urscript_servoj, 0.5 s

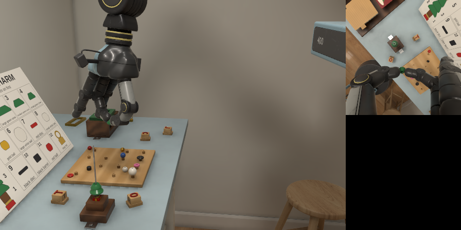R joints 1 39 1 119 23 16 22, 659 25 995, 13 11 -98, 71 -70 1, 10, tips 0 -20 158, 30 103 173, 0 13 160, -30 97 175. Torso joints 679. Base. Camera 482 778 1261, 4 -95 -31, -100 -4 0
servoj([0.0189, 0.6833, 0.0100, 2.0715, 0.4048, 0.2767, 0.3842])
rq_move(239)
set_thumb([0.000, -0.020, 0.158])
set_index([0.030, 0.103, 0.173])
set_middle([0.000, 0.013, 0.160])
set_ring([-0.030, 0.097, 0.175])
set_torso([0.679])
set_base([0.000, 0.000, 0.0000])

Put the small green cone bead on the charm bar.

servoj([-0.1997, 0.7333, -0.1273, 1.9721, 0.1837, 0.4325, 0.6544])
rq_move(255)
set_thumb([0.000, -0.017, 0.156])
set_index([0.030, 0.109, 0.169])
set_middle([0.000, 0.008, 0.157])
set_base([0.000, 0.000, -0.0004])
